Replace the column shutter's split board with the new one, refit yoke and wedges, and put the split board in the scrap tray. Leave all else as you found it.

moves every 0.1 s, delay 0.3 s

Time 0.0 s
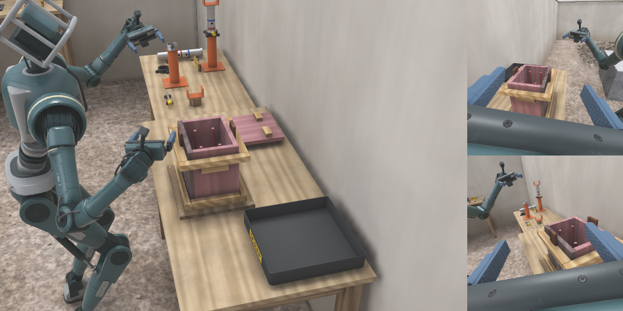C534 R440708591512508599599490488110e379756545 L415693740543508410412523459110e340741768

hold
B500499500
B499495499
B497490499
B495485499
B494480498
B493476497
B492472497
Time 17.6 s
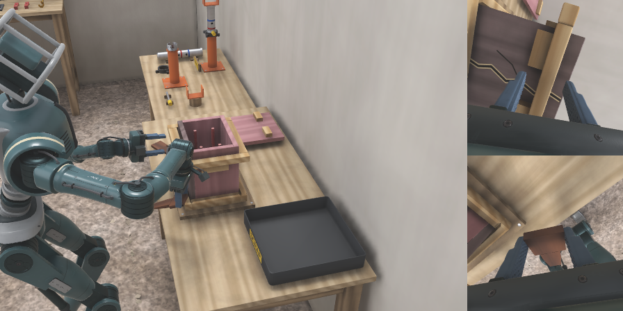C534 R456777587487599509474505404053e439712512 L438755651590510543507401508055e332777668

R499545504503508516500e499525517 L504501497
R499537503502506512500e498523515
R498527502502504509500
R499514500501502505500
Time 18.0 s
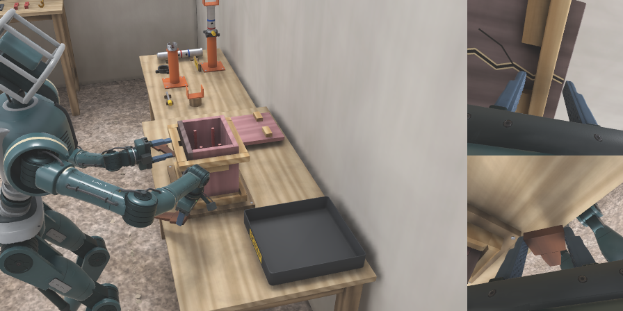C534 R456797588465592517461502408053e439723517 L443755646591500542500400500055e336778666

hold
R500500500
hold
L500500500500500500489
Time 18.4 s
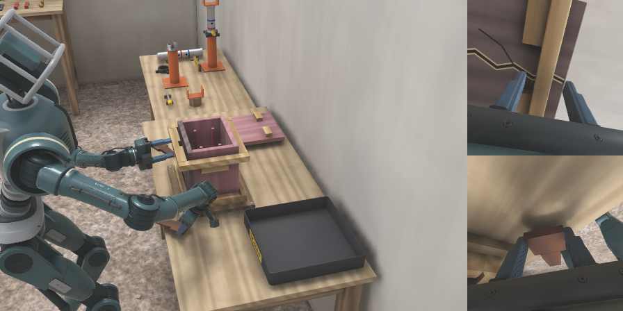C534 R455805589457588520458500409053e438729521 L443755646591500542500400500055e336778666

R499504501500500501500 L506500503
R499509502501500502500 L513501507
R498512502501500502500 L517501508
R498511501501500502500 L516502507
R499507501 L510501504
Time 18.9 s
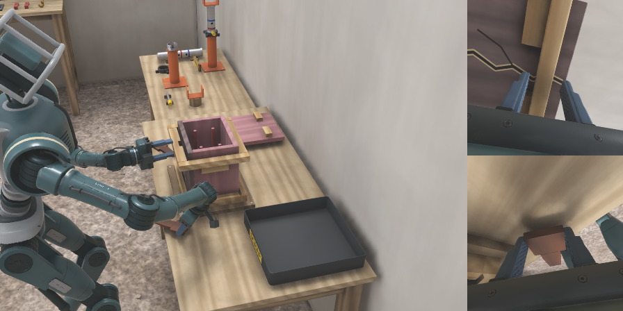C534 R455807589456588520458500409053e438730522 L446755648591500542500400500044e337777666

L504500502
hold
L500500500500499500500
R500501499500500500522 L499500500500499500460
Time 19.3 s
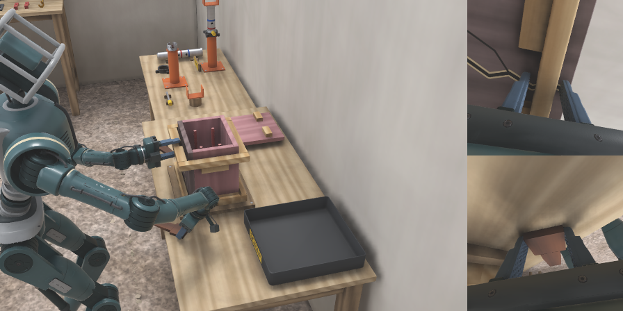C534 R454810589455587521458500409053e437732524 L451756650591500542500400500044e341777667

L499501500500500500460
L500501500500500500460
R500500501
hold
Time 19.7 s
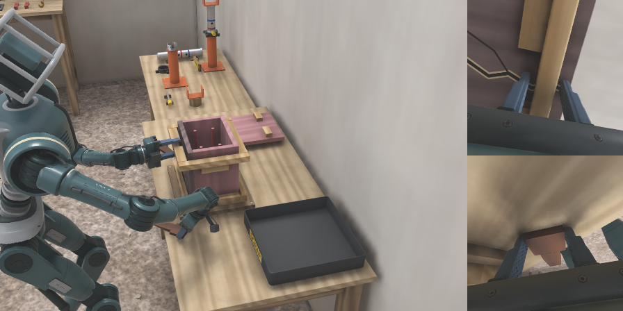C534 R454810589455587521458500409063e437732523 L450756650591500542500400500044e340777666

L500500500500500500465
hold
hold
R500499500 L500499500
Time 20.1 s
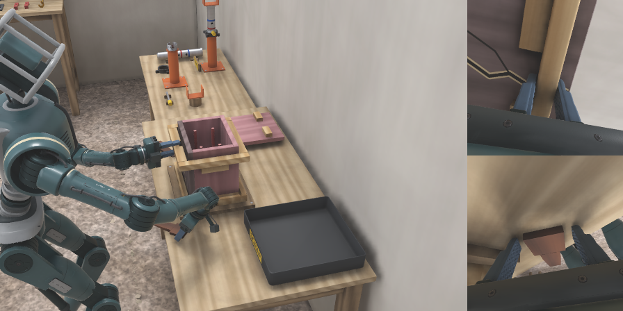C534 R454810589455587521458500409075e437732523 L451756650590500543500400500025e341777666

R501489500500502500500 L500491500
R501474500499504499500 L500479500
R503459501497507498500 L500468500
R504450502495511497500 L500463501500500496500
R506446503495513497500 L494469509499499493500
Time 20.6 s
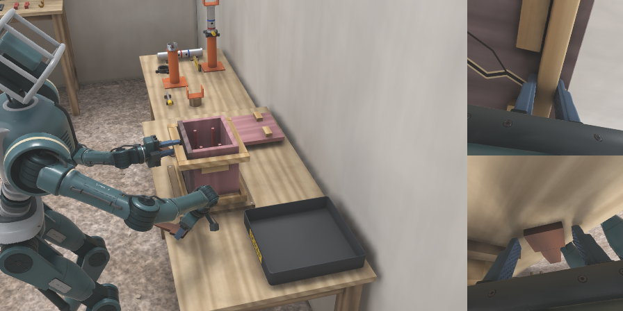C534 R454805589456587522455500411075e438729521 L451753650590502543502400500025e342777666

R508445504496513496500 L486479520498498491500e489498515
R509445506497512496500 L477489534496496488500e474498522
R510445509498512496480 L470494545494494485500
R510446512499513495500 L469503547494494486500
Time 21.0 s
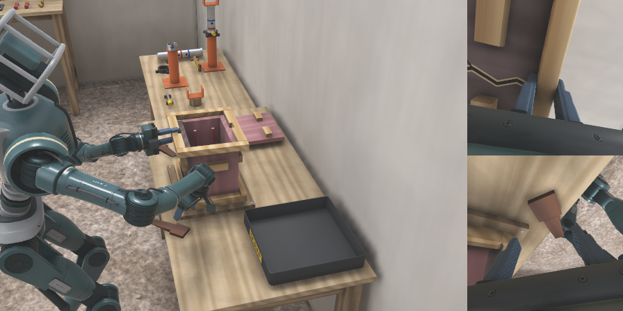C534 R457782591465591522440496420075e439717515 L448741653590499543498400503025e343775668

R510447515501513495500 L470504547494494486500
R508449520501513495500 L469506547494494487500
R506451527501514495500 L469508547494494489500e461489518
R503458535501514496500 L470512546495494491500e463486517
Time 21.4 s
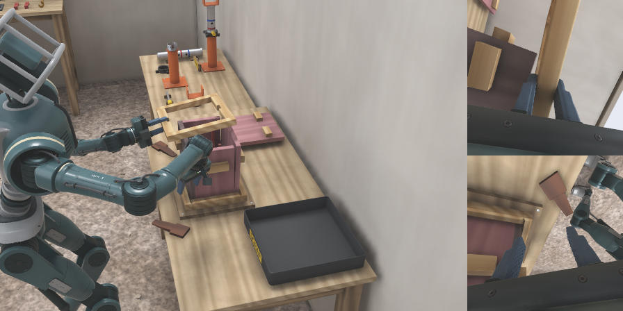C534 R462759596476593527426500433055e440707514 L435741673585486551477403512025e325774677

R500464541500514497500 L472515545496495492500e465485515
R495473547499513499500 L473521543497496495500e466482515
R491482551498513501500 L473525541499497499500
R489492553497511502500 L475530537501499502500
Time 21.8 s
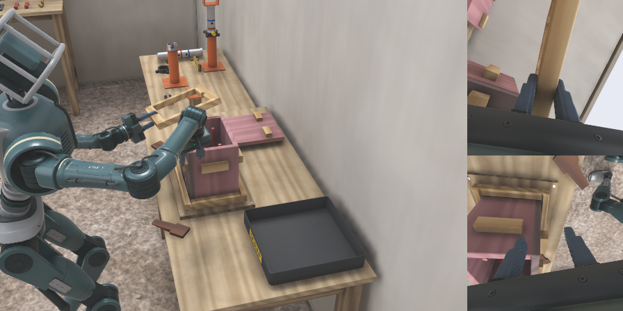C534 R463740610488594531414506450055e442698524 L422746692579480558464409517025e308768685

R488499553497510502500 L478536533503501505500
R488506552498509501500 L480540529505503508500
R488510551498507501500 L481542525507504511500
R490511542499505500500 L481544523508505512500
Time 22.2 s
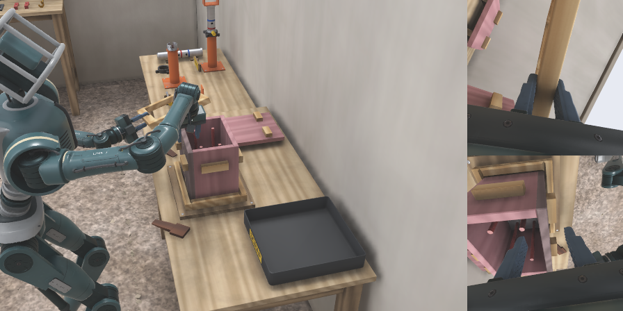C534 R458736636491596528406501467055e443693546 L411762710580484558469406516025e295758692

R492510531500504500500 L482546521508506511500e495482514
R496507516 L483546518508507511500
R499503505 L485546516508506511500
R501500500500500499500 L489540511506504508500
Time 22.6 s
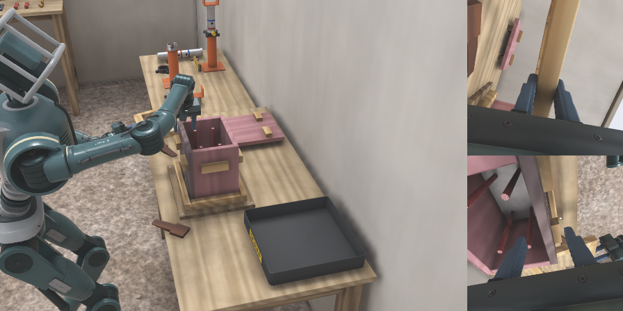C534 R454740652492596527403500474055e439694564 L403783719587493548488401507025e290749698

L493529506504503503500
R500499499500500500500 L497515503502501500500
L499505501
hold
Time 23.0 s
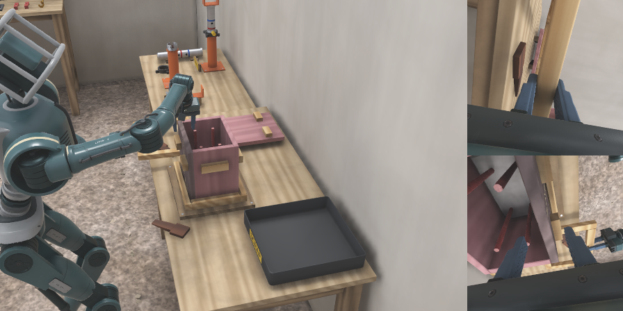C534 R454741653493596526403500474055e438694566 L399798724591500542500400500025e292748700

hold
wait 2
L500497500
hold
L500497500501500498500
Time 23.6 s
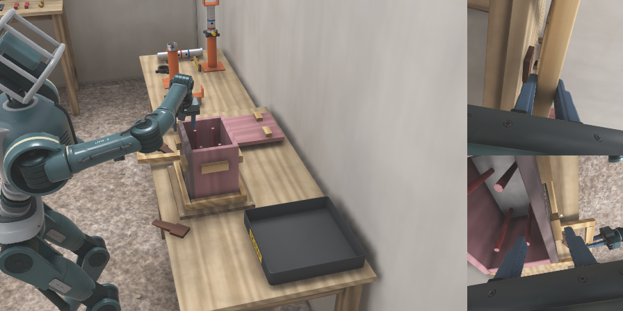C534 R454740652493596527403500474055e438694566 L399799724591501542501400500025e293749699

hold
hold
R500510500500500500483 L502505498500499497500
R500521500 L504512496500498496500
R500526500 L504515495501498497500
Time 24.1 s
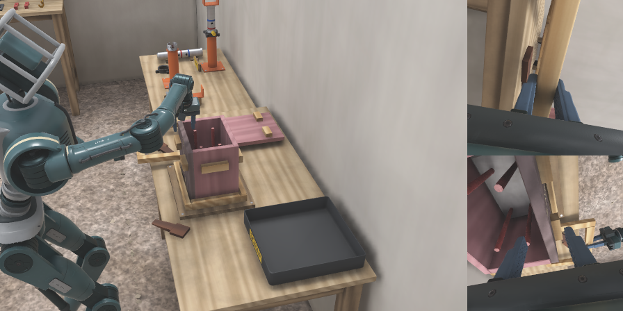C534 R454740652493596527403500474055e438694566 L399799724591500542500400500025e292749699

R500525500 L504512496501498498500
R500524499500499501500 L502507498
R500521499
R500512500
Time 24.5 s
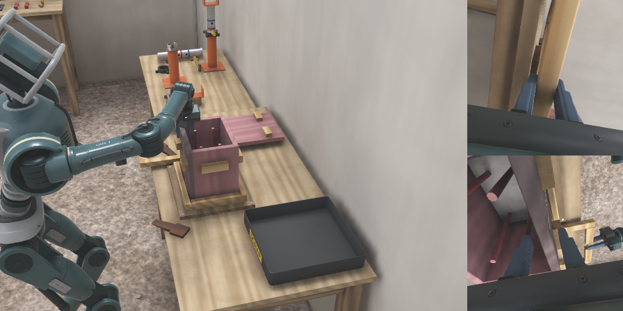C534 R454752652492596526403500474038e439699565 L401805722589498545498400500025e295755695

R499504500
hold
R500500500501500500462 L500499499500500499525
hold
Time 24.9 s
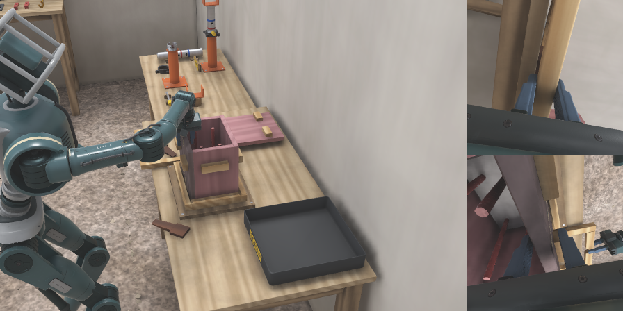C534 R454756652492596526404499473038e439702565 L401805722589498545498400500025e296756695

R500499500500500500500
hold
hold
L500498500
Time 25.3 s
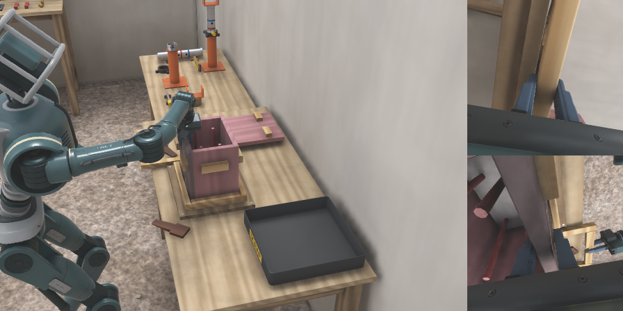C534 R454756652492596527404499473018e439702565 L401805722589499545498400500025e296756695

hold
hold
R500497500 L497501499
R499487500 L487501494
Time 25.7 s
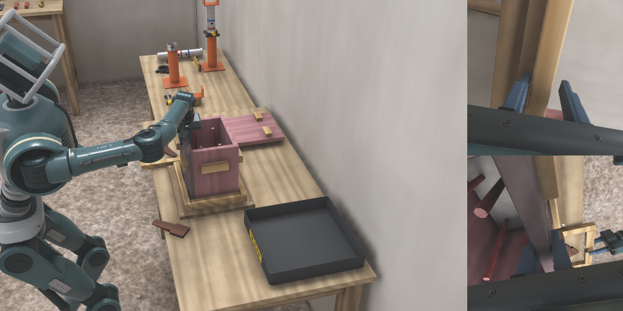C534 R454756652492596527404499474018e439702565 L401805722589497545497400500050e296756695

R498474499 L476500489499500500500
R497465499 L472497488494496500500
R497462496 L475494491489493500500
R497466481499496501500 L480488496486491499500
